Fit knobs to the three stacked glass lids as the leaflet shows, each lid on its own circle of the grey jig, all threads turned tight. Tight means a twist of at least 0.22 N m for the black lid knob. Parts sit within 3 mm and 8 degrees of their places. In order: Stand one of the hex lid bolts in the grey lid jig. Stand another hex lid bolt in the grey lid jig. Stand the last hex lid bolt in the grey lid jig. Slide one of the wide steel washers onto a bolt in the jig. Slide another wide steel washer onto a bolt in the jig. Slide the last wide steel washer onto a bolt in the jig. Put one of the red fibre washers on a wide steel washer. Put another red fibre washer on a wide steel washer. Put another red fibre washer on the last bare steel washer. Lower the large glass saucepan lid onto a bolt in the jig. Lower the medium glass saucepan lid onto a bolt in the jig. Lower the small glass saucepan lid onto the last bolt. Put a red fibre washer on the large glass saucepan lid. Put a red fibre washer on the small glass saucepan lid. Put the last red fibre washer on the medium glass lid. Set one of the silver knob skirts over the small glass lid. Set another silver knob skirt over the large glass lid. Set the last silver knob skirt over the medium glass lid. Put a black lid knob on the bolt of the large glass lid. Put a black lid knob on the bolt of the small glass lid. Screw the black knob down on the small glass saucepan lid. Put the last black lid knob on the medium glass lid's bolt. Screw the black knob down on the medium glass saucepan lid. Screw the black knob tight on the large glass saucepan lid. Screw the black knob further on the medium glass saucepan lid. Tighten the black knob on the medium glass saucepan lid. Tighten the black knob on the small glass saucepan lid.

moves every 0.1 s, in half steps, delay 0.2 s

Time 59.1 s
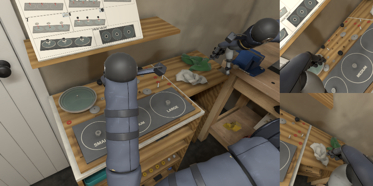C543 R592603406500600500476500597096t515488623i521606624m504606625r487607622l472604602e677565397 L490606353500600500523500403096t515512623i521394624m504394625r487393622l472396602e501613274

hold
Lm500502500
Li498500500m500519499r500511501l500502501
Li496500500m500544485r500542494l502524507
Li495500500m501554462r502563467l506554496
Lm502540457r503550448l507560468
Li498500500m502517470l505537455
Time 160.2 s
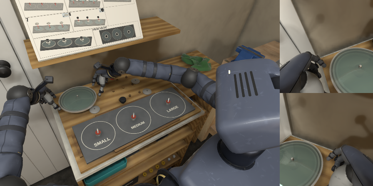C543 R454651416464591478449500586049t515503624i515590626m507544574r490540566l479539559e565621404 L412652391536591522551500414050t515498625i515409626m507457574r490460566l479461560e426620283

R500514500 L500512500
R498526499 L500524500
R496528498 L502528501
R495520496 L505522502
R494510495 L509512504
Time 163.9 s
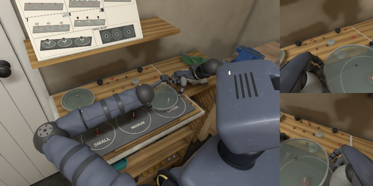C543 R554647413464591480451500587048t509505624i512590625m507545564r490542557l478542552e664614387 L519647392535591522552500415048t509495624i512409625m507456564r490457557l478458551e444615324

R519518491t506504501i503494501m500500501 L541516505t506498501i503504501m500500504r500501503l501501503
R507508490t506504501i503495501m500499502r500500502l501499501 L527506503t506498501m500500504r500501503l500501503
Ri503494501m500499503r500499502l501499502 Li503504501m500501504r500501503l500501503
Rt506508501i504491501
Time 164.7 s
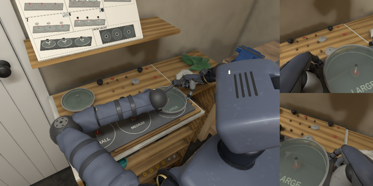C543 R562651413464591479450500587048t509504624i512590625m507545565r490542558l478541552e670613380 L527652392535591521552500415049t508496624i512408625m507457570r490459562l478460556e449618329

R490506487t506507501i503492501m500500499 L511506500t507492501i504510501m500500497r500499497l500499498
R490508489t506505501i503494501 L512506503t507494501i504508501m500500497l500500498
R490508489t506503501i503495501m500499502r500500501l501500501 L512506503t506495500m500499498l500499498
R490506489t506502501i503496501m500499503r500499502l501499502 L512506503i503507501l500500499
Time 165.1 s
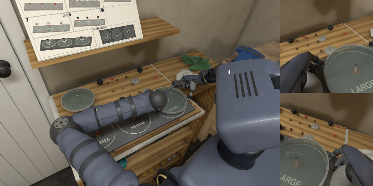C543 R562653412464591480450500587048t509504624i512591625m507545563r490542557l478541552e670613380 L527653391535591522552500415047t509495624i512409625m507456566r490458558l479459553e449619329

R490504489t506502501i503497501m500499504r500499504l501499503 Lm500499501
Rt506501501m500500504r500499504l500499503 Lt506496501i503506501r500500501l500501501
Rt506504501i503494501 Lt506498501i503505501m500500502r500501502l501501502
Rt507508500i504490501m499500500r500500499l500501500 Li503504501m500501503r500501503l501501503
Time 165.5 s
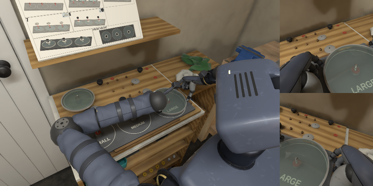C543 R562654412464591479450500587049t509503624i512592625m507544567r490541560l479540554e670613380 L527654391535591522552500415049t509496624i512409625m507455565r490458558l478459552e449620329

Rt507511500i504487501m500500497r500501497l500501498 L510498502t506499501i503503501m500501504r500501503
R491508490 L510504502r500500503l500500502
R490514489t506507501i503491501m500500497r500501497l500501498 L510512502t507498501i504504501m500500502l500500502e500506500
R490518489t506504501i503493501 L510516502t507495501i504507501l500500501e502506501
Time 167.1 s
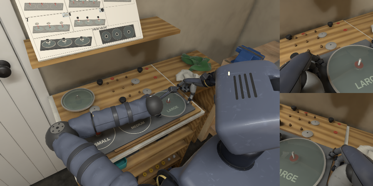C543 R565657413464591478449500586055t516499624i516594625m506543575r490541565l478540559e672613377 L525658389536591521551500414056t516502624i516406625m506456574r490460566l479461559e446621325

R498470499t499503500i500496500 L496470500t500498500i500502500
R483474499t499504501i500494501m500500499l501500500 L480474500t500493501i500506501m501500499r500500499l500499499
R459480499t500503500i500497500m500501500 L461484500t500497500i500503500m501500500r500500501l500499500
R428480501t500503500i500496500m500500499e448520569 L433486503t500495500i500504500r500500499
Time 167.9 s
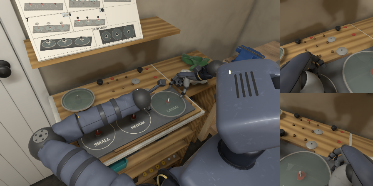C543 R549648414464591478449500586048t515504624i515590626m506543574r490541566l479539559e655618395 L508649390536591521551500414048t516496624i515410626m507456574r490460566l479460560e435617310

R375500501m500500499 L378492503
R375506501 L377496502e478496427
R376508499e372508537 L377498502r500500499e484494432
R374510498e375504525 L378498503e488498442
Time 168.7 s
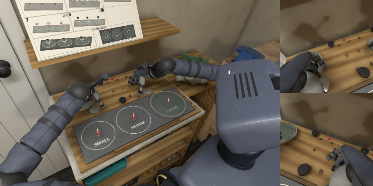C543 R495649414464591478449501586049t515503625i515591626m506544574r490541566l479539559e600623413 L455646391536591521551500414050t515497625i515409626m506456574r490460566l479461560e426616283

R377510502e384498475 L380514504
R384510501e388496467 L389520503
R394510501e403494463 L401522502
R416506502 L423520501
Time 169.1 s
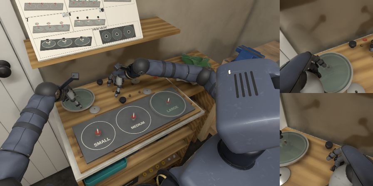C543 R468651414465591478449501586049t515503625i515591626m506544574r490541566l479539559e575623408 L430649392537591521551500414050t515497625i515409626m506456574r490460566l479461560e426618281

R442504503 L447514501
R472502503 L475506502
R494500504 L493502501
hold
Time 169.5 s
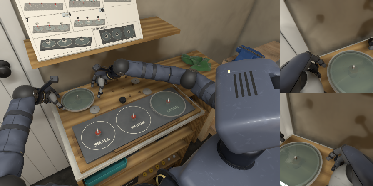C543 R452653414465591478449501586049t515503625i515591626m506544574r490541566l479539559e562622402 L414653393537591521551500414050t515497625i515409626m506456574r490460566l479461560e426619283

hold
R500514500 L500512500
R497524501 L501524503
R497526501 L503526503
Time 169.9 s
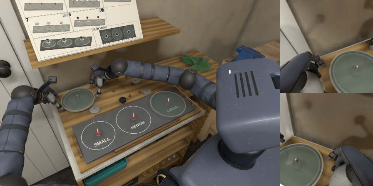C543 R451652415464591478449500586049t515503625i515591626m506544574r490541566l479539559e562622402 L414653393536591522551500414050t515497625i515409626m506456574r490460566l479461560e426620283

R496520498 L505520502
R494512495 L509510504
R490504493 L513504506
R488500492 L514500508
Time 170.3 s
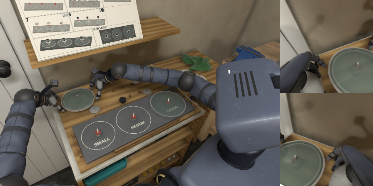C543 R451658415464591478449500586049t515503625i515591626m506544574r490541566l479539559e561625401 L415658393536591521551500414050t515497625i515409626m506456574r490460566l479461560e426622284

R488500492 L514500508
R487500490 L516500509t500497500i500502500
R485500489 L517500510t503492501i501507501m500500497r500499498l500499498
R487498490t504501500i502499500 Lt505488501i502512501r500500497l501500497
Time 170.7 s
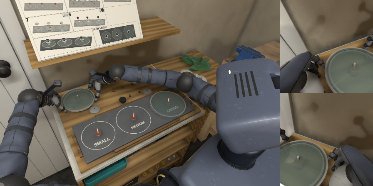C543 R449658414464591479449500586050t512502624i514591625m506544574r490541566l479539559e559624400 L417658395536591522551500414050t513498624i514408625m506456574r490460566l479461560e427622284

R491496491 L512498508t507489501i503511501m500500497r500500497l501499497
R491486490t506507501i502494501m500500499r500500499l500500499 L512488508m500500497r500500497l501499497
R493474490t506508501i502492501m500500497r500500497l500500497 L515474507i503511501m500500497r500500497
R497464488t507506501i503494501 L518464504
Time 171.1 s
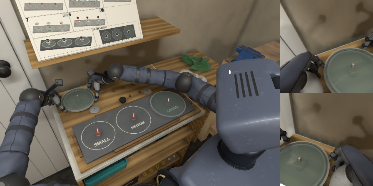C543 R448658413464591479450500586052t510501624i513592625m506544574r490541566l479539559e558624400 L417658395535591521552500414049t511496624i512409625m506456571r490460563l479461557e427621285

R502462486t508505501i503496501m500500497r500500497 L522462501t508490501m500500497r500500497l500500498
R515464481t508504501i503497501m500500498l500501499e518482513 L537466497
R531468474t508503501i503498501 L552468492i503510501m500500497r500499497l500500498
R546472470 L565472487
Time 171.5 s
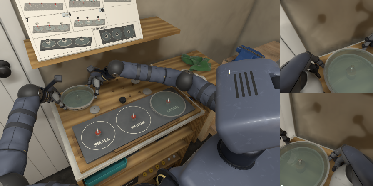C543 R449652413464591479450500586051t509501624i512592625m506544571r490541563l479539557e559622400 L418652395535591522552500414049t511496624i512409625m507456568r490460560l479460554e426619284

R555476465i503496501m500500501r500500501l500499501 L574476481t509489501i503511501m500500497l500499498e496484479
R566486459t508505501i503494501l500499500 L588488476r499499499
R579492454t509506501i503493501m500500499r500501499l500500499 L598494471
R592496451t509508501i503492501m500500497r500501497l501501498e576504527 L611498466m500499499r500499499l500499499
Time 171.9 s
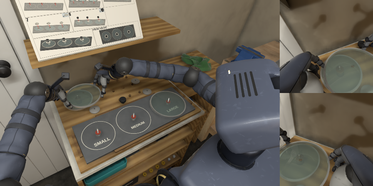C543 R460646408464591479450500586051t509502624i512593625m506544570r490541562l478540556e571620407 L430647390535591522552500414048t511496625i512409625m507456564r490459557l478459552e425616278

R602498447t509507501l501501498e583504524 L622498462
R605498446t509506501m500500497r500501498e586508519 L625496459
R605496446i503493501l500500499e584506513 L625496459
R597500449t509505501i503494501m500500499e575502509 L617500463t510489501r499499500
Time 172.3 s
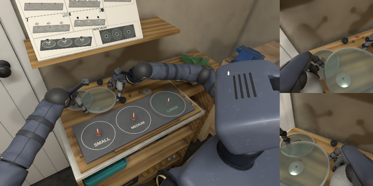C543 R482646400464591480450499587051t509502624i512592625m506544568r490541560l479540554e590622412 L452646382535591522552501414049t510496625i512409625m507455563r490458556l478458551e425616273

R587502453m500500501e568504504 L607502467
R571502459r499499500e556502501 L591502473
R559504465t507505501l500500501 L578506478t511489501
R547516468 L567516482
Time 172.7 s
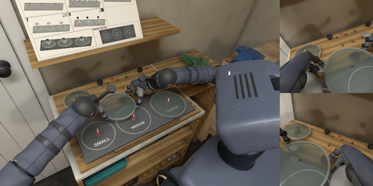C543 R501646392464591480450500587051t508502623i512593625m506544566r490542559l479540554e602623413 L471646374535591522552501415049t510496625i512409625m507455563r490457556l478458551e425616273

R538522473 L557522486
R528522475 L546522490
R520516480 L538516493
R507508485 L525508498
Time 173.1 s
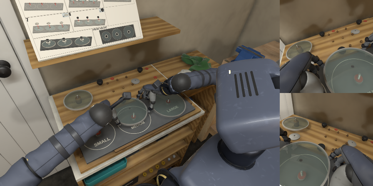C543 R514650387464591479450500587051t507502623i512593625m506544567r490541560l478540554e614625412 L484650369535591521552500414049t510497625i512409625m507455563r490457556l478458551e425617277

R499504488
hold
L512498503
hold
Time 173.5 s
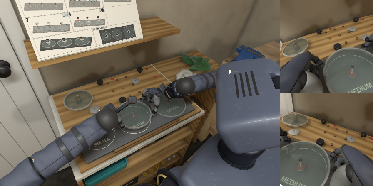C543 R516652386464591479450500587051t507502623i511593625m506544567r490541560l478540554e616625412 L486652368535591521552500414049t510497625i512409625m507455563r489457556l478458551e426618278

R493500490 L510500502
R492502488 L511502500
R492504488 L511506500
R493506490 L510506502
R493508490 L512506503
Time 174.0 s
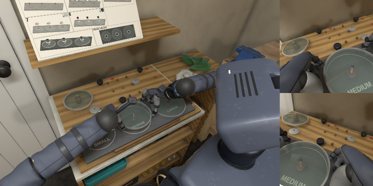C543 R516652385464591479450500587051t507502623i511593625m506544567r490541560l478540554e616626412 L486653367535591521552500414049t510497625i512409625m507455563r489457556l478458551e426618278

R493506490t509504501 L512506503
hold
R492500492
hold
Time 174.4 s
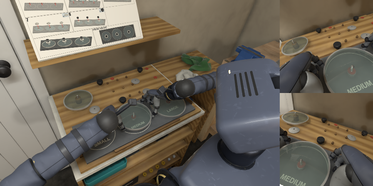C543 R516654385464591479450500587051t507502623i511593625m506544567r490541560l478540554e616627412 L487654367535591521552500414049t510497625i512409625m507455563r489457556l478458551e426619278

hold
R493506490 L509508504
R491514490 L509516504
R491520491 L509518504
R492518492t507503501i502495501 L509516504t509491501i502508501
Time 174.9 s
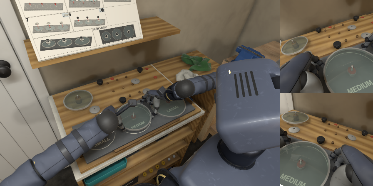C543 R516655385464591479450500587051t507502623i511593625m506544567r490541560l478540554e616628411 L486656367535591521552500414049t510497625i512409625m507455563r489457556l478458551e426620278

R496510494t503501500i501498500 L506510501t503497500i501503500
R502504495t500499500i500501500 L503504497t500501500i500499500
R505504498t500497500i500502500 L499504497
R506504501 L495504496
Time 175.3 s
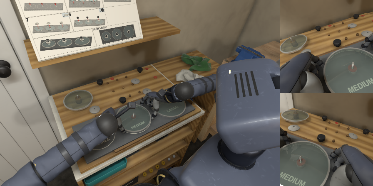C543 R517657385464591479449500586051t508503623i511594624m506544567r490541560l478540554e617629411 L486657367536591521551500414050t511497624i512408625m507455563r489457556l478458551e426621277

R508502501 L494504495
R509502504t498498500 L492502494
R509502504t497499500i500499500 L490502493t496501500
R509500504 L490500493
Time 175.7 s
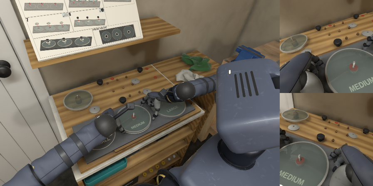C543 R518657386464591478449500586055t509500624i511596625m506544567r490541560l478540554e620629411 L485658366536591521551500414051t513497625i512408625m507455563r489457556l478458551e426621275

R509496504 L492496494
R506490505t497500499 L493490497t496499499
R503476503t500499500i501500500m500500501r500500501l500500501e503480503 L496478498t499499499m500500501r500500501l500500501
R498468504t508503501i504496501m500500507r501499507l501499505 L496470500t505501500i503501500m500501512r501503510l501503509e498478499
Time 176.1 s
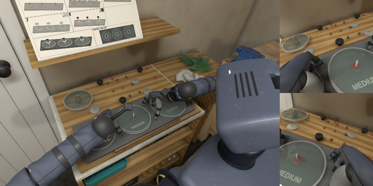C543 R520657386464591478449500586054t507500623i511595625m506544567r490541560l478540554e622628410 L483657365536591521551500414051t509498625i512408625m507455563r489457556l478458551e425620272

R482476507t508506501i503494501m500500506r500499506 L482476507t506500501i503502501m500501511
R459488514t506503501i502497501m500500505 L461488518t505494501i503507501m500500506r500501505l501501505
R430492526t502504500i500496500m500500501r500500501 L435496528t502498500i501502500m500500502r500500502l500500502
R408492534t501499500i500501500m500500501 L414498536t501495500i501504500m500500499r500500499l500500499
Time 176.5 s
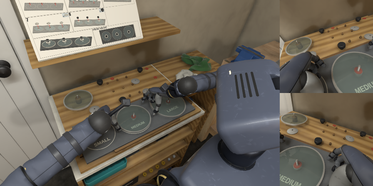C543 R516652388464591478449500586048t514504624i515590626m506543573r490540566l479539559e618625412 L479652367536591522551500414048t514496625i515411626m507456573r490460565l479461559e425617271

R393494540i500501500 L397496544t500503499i500496499m500500501r500500501l500500501
R383498542e402492500 L391494548
R379502545 L386494550
R379506545 L386494550
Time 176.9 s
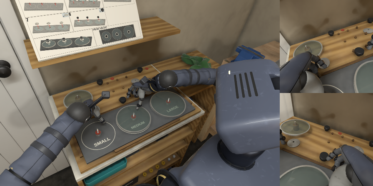C543 R494651397464591478449501586049t515503624i515591626m506543574r490540566l479539559e599625413 L459651376536591521551500414047t515496624i515411625m507456574r490460566l479461559e425617269

R379508545 L387498548
R379508545 L388502549e501500538
R387508542 L395508545e502500540
R398508538 L405512541e503502547
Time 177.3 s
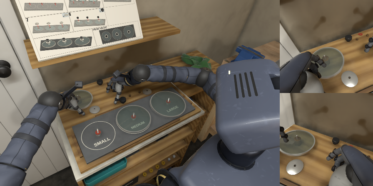C543 R471652405465591478448501586049t515503624i515591626m506543574r490540566l479539559e582624410 L437651385537591521551499414049t515497624i515409625m507456574r490460566l479461560e425618273

R419506530 L427514531
R442502522 L448510523
R471500511 L475506511
hold
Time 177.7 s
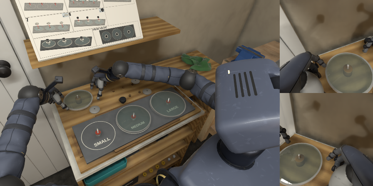C543 R451653412465591478448501586049t515503624i515591626m506543574r490540566l479539559e563623403 L419653394537591521551500414049t515497624i515409625m507456574r490460566l479461560e426618282

L502498501
R502500501
hold
hold
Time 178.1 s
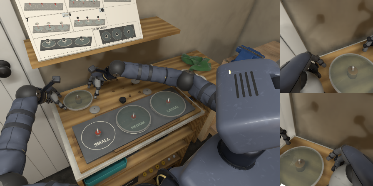C543 R449653413464591478449500586049t515503624i515591626m506543574r490540566l479539559e560622401 L417654395536591521551500414049t515497624i515409625m507456574r490460566l479461560e426619284

R498512499 L500512500
R498524499 L500524500
R496528498 L502528501
R495520498 L505522504
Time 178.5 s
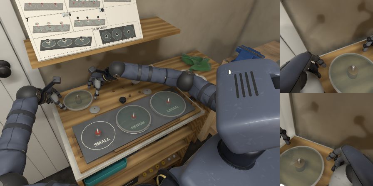C543 R449656413464591478449500586049t515503624i515591626m506543574r490540566l479539559e560624401 L417656395536591521551500414049t515497624i515409625m507456574r490460566l479461560e426620284

R494512495 L509512504
R492504494 L513502506
R490500493 L512500508
R486498492 L512500508
